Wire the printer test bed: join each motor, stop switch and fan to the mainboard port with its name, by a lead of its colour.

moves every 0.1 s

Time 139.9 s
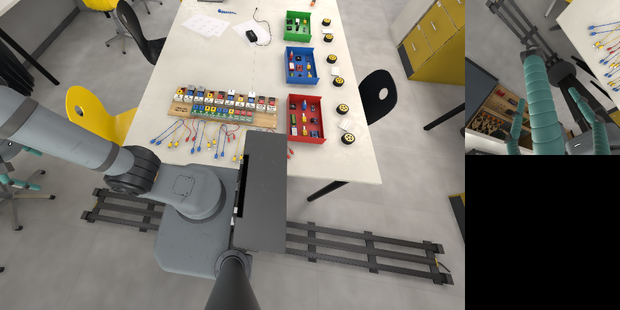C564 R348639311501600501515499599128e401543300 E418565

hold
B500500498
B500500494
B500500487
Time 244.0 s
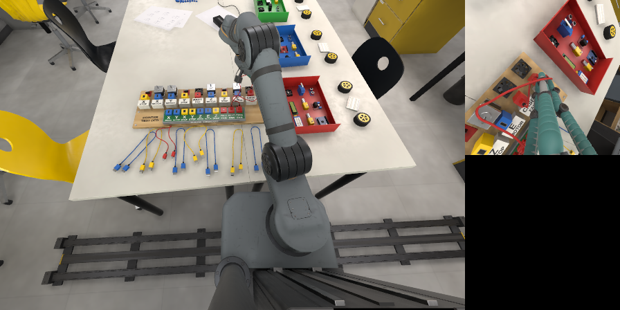C562 R536652421553585504585447503015e514570365 E500563

R487500500
R492500500
hold
hold
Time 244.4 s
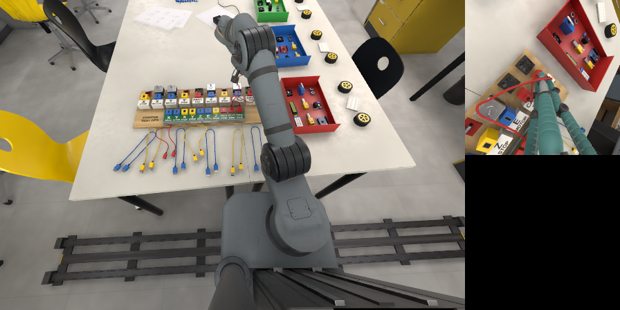C562 R533652421553585504585447503015e511571365 E500563

hold
hold
R500502500500501501500
R501504499500502502500
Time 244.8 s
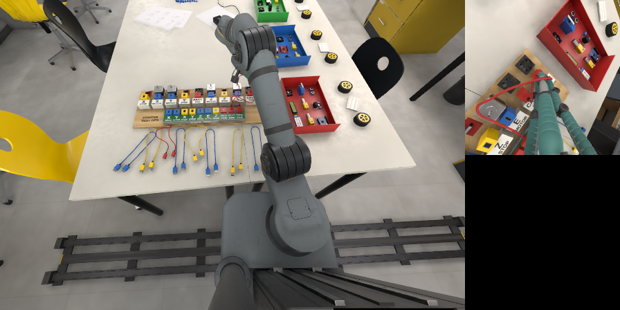C562 R533652421552585504585448502015e511571365 E500563

R501505500500502502500
R501504500
R500504500
hold
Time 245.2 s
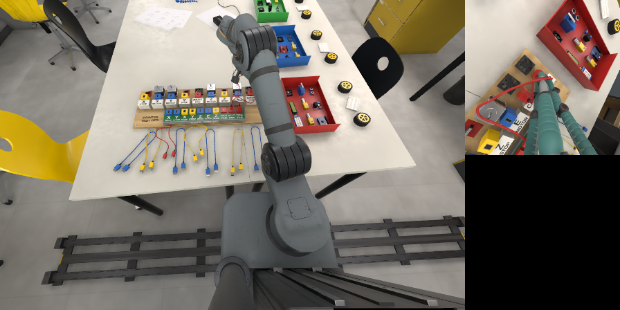C562 R533653421551586503586449501015e512571365 E500563

hold
R500507500
R501510500
R501513499
R502515499
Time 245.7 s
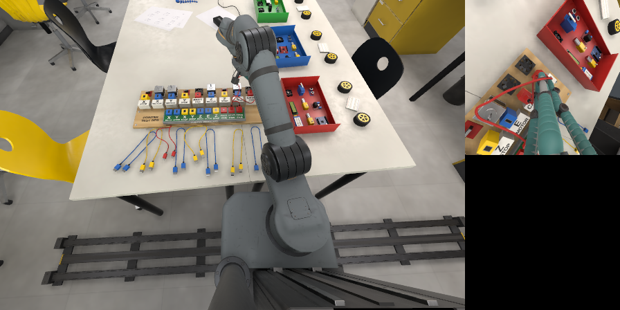C562 R533654421552586504586448501015e512572366 E500563

R502514500
hold
hold
R502510499
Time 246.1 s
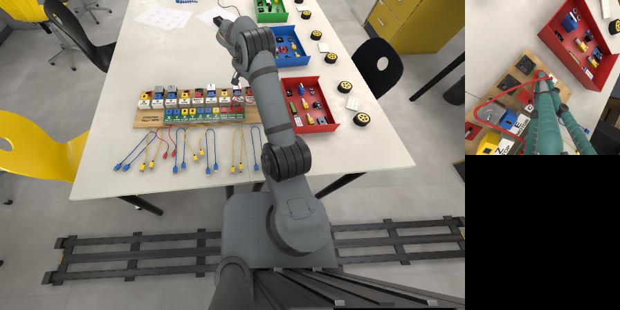C562 R533655421552585504585448501015e512572366 E500563

R501505499
R500501499
R500500499
hold
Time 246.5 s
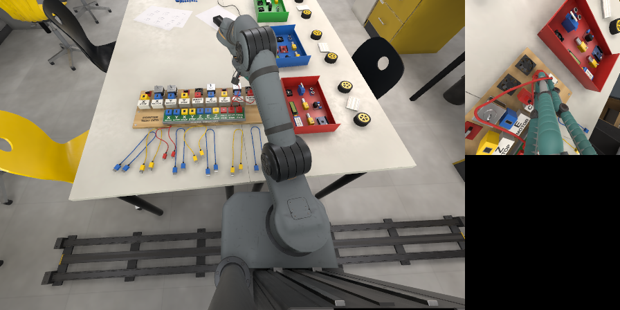C562 R533655420551586503586449501015e512572365 E500563

hold
R499500499500500500510
R499500499500500500505
hold
hold
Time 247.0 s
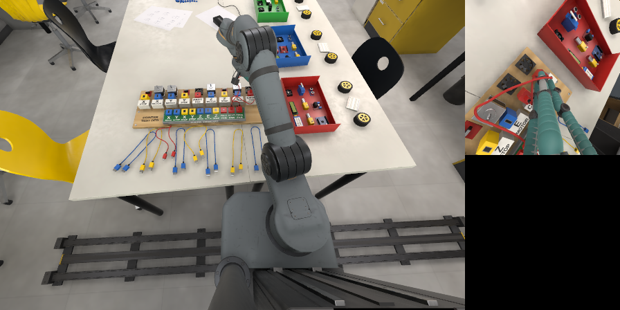C562 R533655420551586503586449501020e512572365 E500563

R499498500500500500505
R496493500
R492486500500499501500
R488480499499497503500
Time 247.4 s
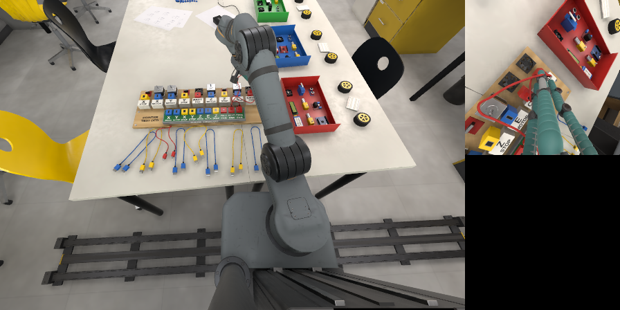C562 R531652420550586504586450502025e511570364 E500563

R485475497499495506500
R484472495499492509500
R483471492498490512500
R483472490497488514500
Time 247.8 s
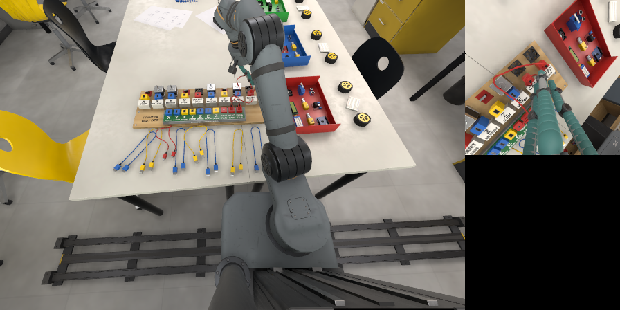C562 R524640418538592507591461513025e514561358 E500563

R482475488496488514500
R481476485496488513500
R480478483495487513500
R480479480494487513500
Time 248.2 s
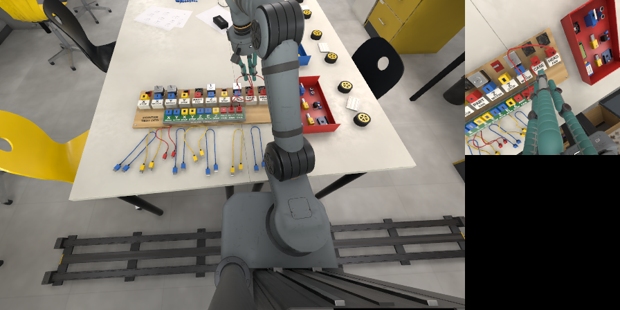C562 R516630412518598507593481532025e520552351 E500563

R480481478493488514500
R479483475493488513500
R479485472493488512500
R477486470492488512500
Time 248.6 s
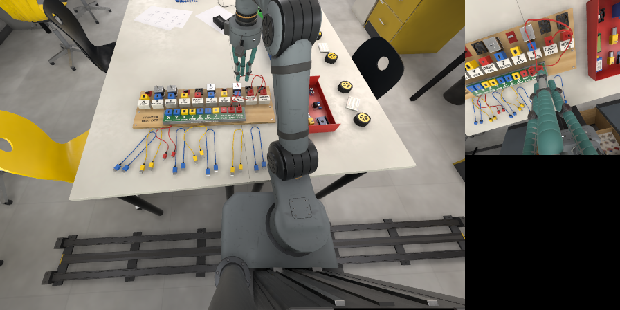C562 R507622401498600500587502550025e524548345 E500563

R478487469491488512500
R478490468491488511500
R482493472493490508500
R487495480494494506500
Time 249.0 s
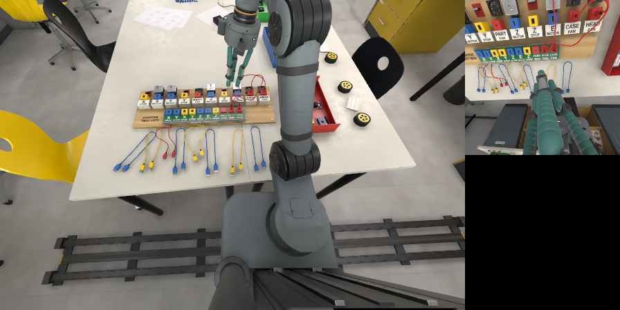C562 R498617389484598487575521563025e526545342 E500563

R493498488496497503500
R497500496
R499500499499499501500
hold
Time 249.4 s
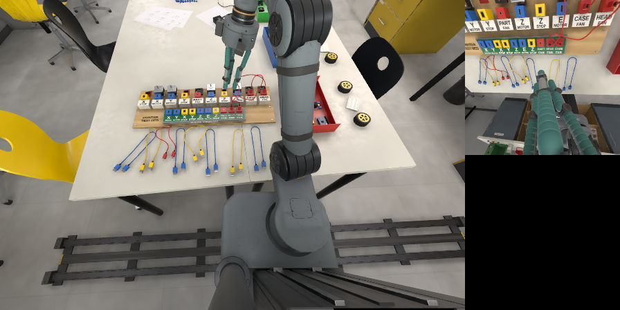C562 R495617386481597483572525564025e527545342 E500563

R501500500500500500500
R500500500 B500503500
B500512500
B499524500
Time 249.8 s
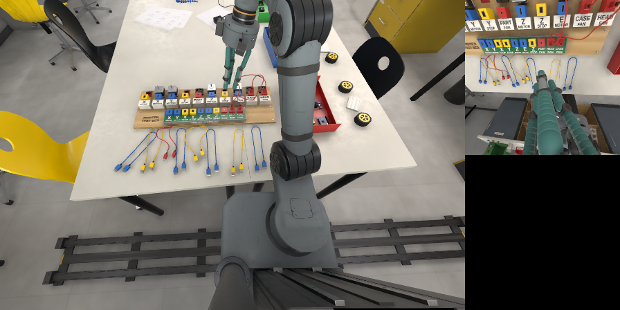C562 R495617386481597483572526564025e526545342 E500563

B498536500
B498547500
B497555499
B497561499
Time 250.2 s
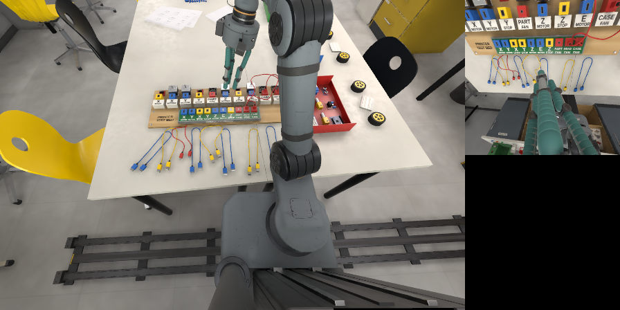C562 R495617386481597483572526564025e523545342 E500563

B497564499
B497565500
B497562500
B497558500
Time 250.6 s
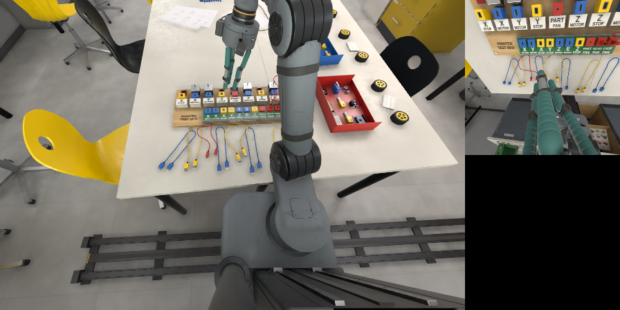C562 R496617385481597483572525564025e527545342 E500563

B497550499
B498542499
B499531500
B499520500
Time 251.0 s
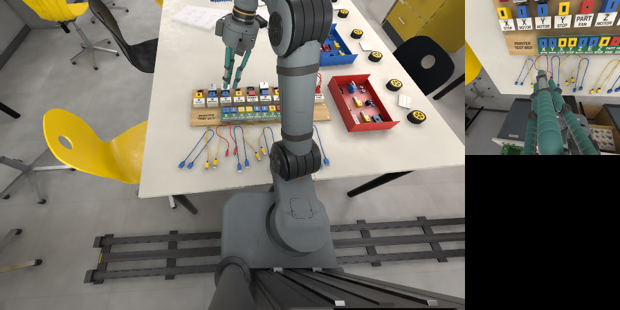C562 R496617386481597483572525564025e526545342 E500563

hold
hold
hold
hold
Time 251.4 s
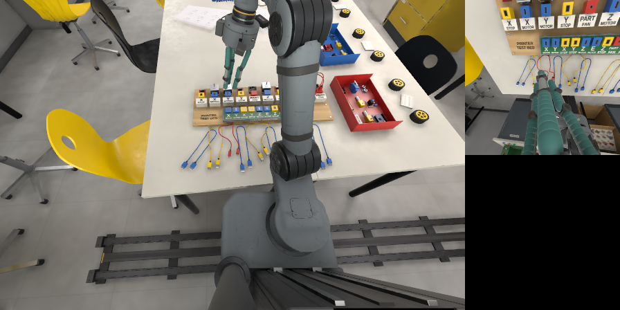C562 R496617386481597483572525564025e526545342 E500563

hold
hold
hold
R500501497499498501500
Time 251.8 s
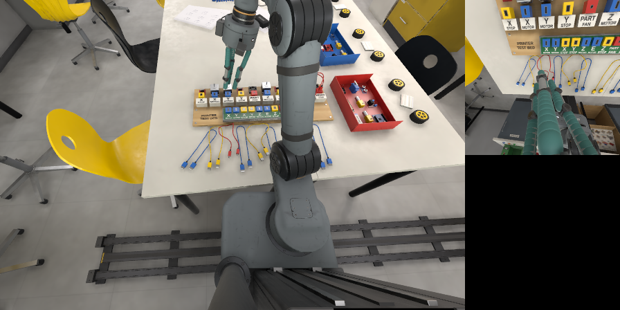C562 R496617386481597483572525564025e526545342 E500563

R500501494497496503500
R501504489494493506500
R502507485492490508500
R502512481490489509500
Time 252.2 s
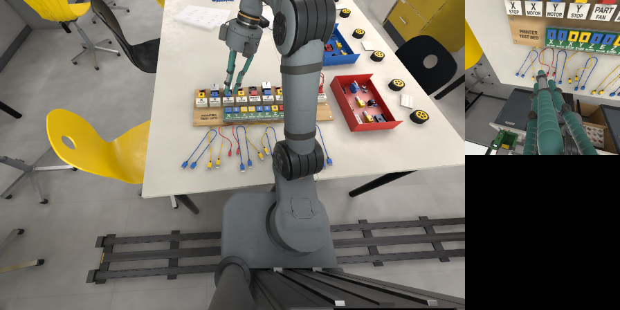C562 R496618381476593474563536569025e529546344 E500563

R502517479489488509500
R502521478488488508500
R502525478488488508500
R501528478488488507500
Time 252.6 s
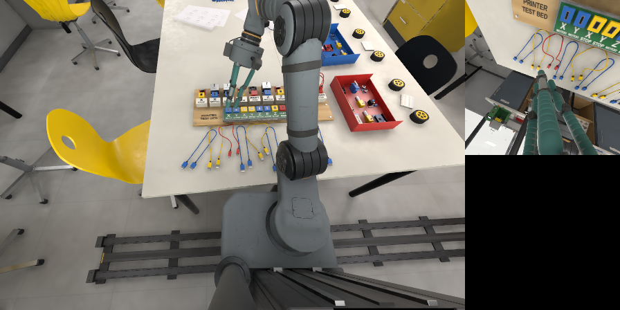C562 R496627372471584454545555571025e531551351 E500563

R501531478488487506500
R500534479488487506500
R501536480487488506500
R501537481487488505500
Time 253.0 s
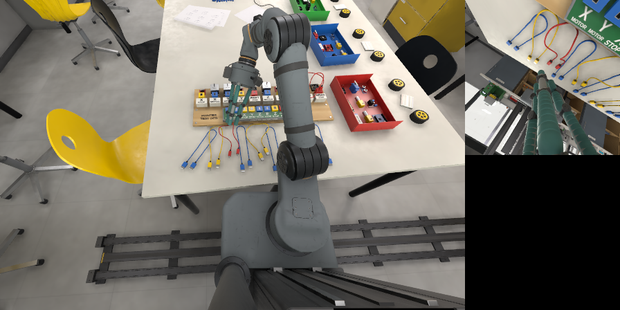C562 R497643362475568431523573564025e528563361 E500563

R500537484487488504500
R499536486488488503500
R499533489489489502500
R499525492492492502500
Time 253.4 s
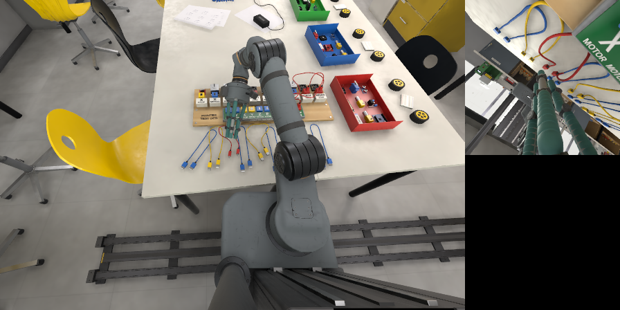C562 R496658356485553416510585552025e521583371 E500563

R500516495495495501500
R501507498498498500500
R500502499
hold
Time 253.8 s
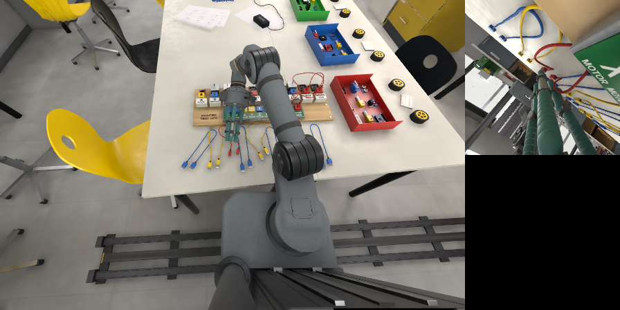C562 R496661355487550414508587549025e519590373 E500563

hold
hold
hold
R499501492
R498502483
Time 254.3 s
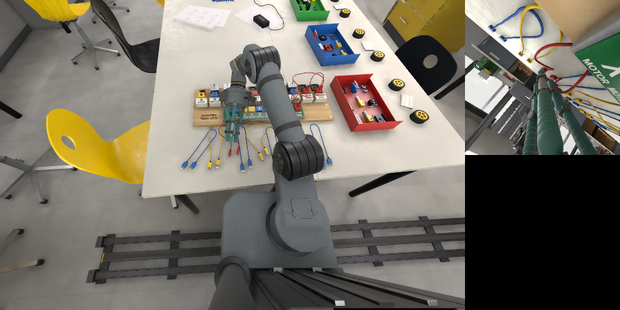C562 R496661354487550414508587549025e519588373 E500563

R497505479
R498508482
R498510488
R499510493
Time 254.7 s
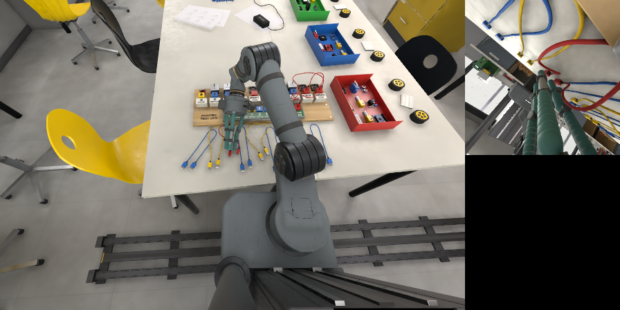C562 R495664346487550414508587549025e518585371 E500563

R500509497
R500506499500499500476
R500504501
R499504501
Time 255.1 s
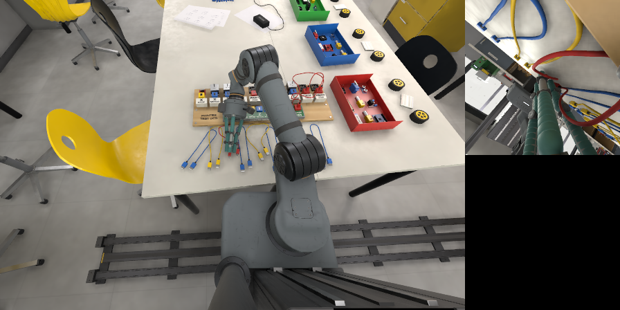C562 R495667346488550414507587549017e517587372 E500563

hold
hold
hold
hold
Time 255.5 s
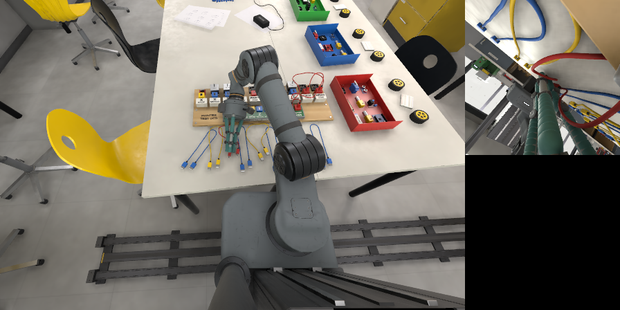C562 R495667346488550414507587549015e517588372 E500563

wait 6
R500499500
R500494500501501500500
R502486500503503500500
R504480500506506499500
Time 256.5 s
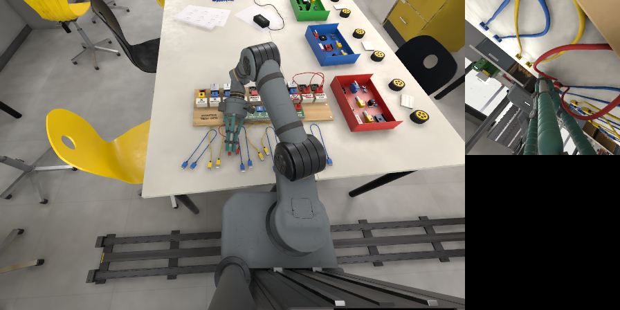C562 R495664345486552415508586551015e519583370 E500563

R506477501509509498500
R509476502512511497500
R513477503513512496500
R516478504512512495500
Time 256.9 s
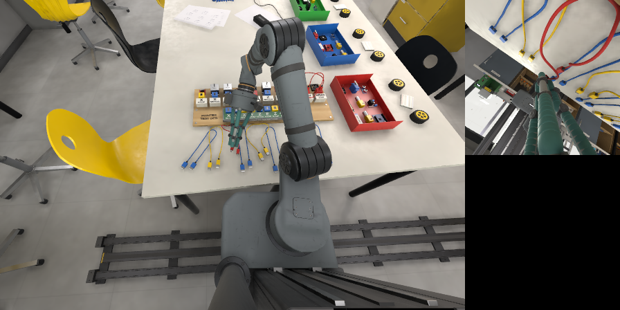C562 R499655346476566429521575563015e528563361 E500563

R518480506512512495500
R520481508512512495500
R523482509512512494500
R525484511512512493500
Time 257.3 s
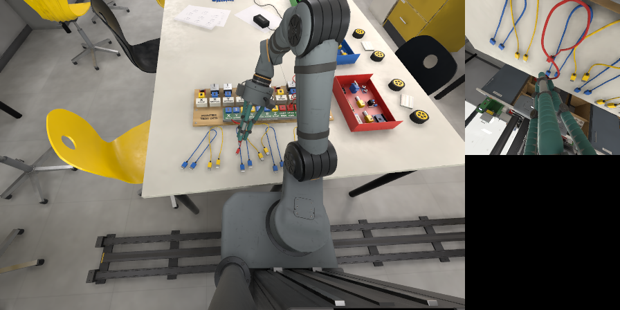C562 R507647349471578445536562570015e539548345 E500563

R526486512511512492500
R527487514511512491500
R527489515510512491500
R528490516510512491500
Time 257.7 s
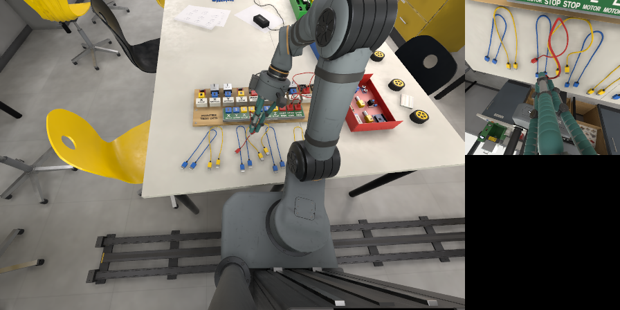C562 R518641354473590465556544570015e545540331 E500563

R529492517510512490500
R529493518510512490500
R528495520510512489500
R528496521509512489500
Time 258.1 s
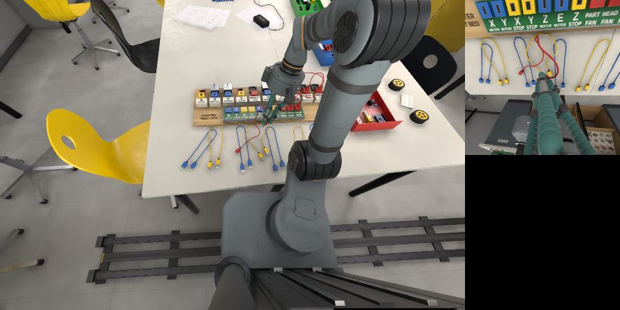C562 R530638361481597484573525564015e548537322 E500563

R526498521508512488500
R526499522508513488500
R524501523507513487500
R522502524507512487500
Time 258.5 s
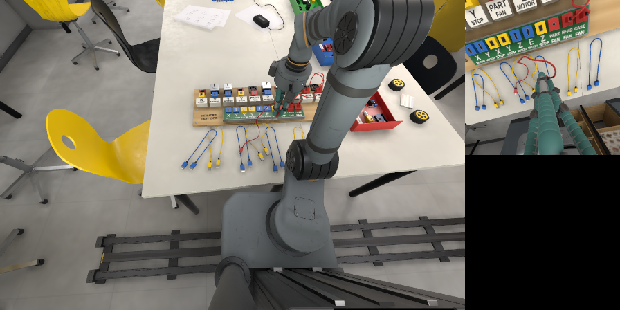C562 R542637370497600498587504550015e547537321 E500563

R520505525507512486500
R517506525506512487500
R514507525505512486500
R511509525504512486500
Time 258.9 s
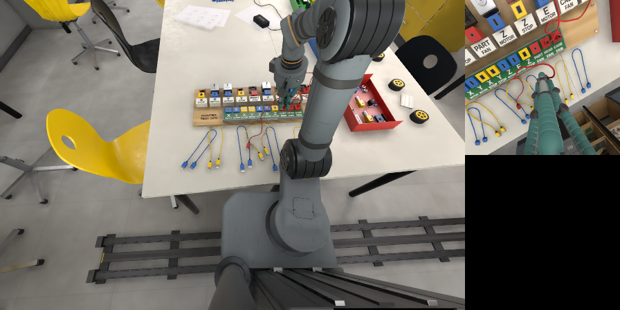C562 R551640382519598505593480531015e542538328 E500563

R507512525504513486500
R504513525504513486500
R500514524503511486500
R498513521502510487500
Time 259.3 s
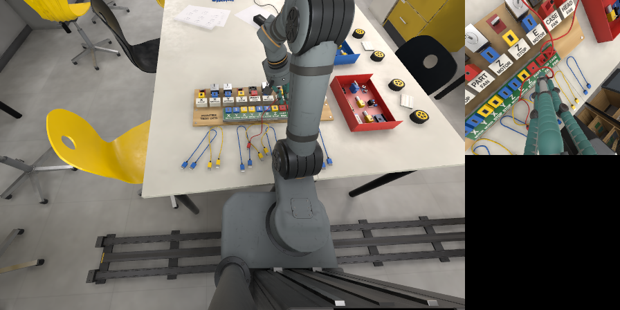C562 R554645393539592504591461512015e532544342 E500563

R497511515501508490500
R497508509501505493500
R498504504
hold
